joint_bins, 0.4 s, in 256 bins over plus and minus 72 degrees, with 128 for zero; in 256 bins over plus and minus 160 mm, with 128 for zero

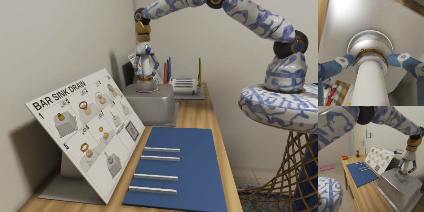R joints -6 51 -28 60 22 73 -13, 650 -82 1007, 1 0 -100, 99 -11 1, 61, tips 0 -38 146, 33 19 146, -33 19 147. Torso joints 567. Base. Camera 433 873 1202, 15 -92 -35, -99 -15 -4

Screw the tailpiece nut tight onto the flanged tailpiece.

137 125 146 128 114 126 54 91 128 132 128 125 126 128 132 126 128 128 128 128 128
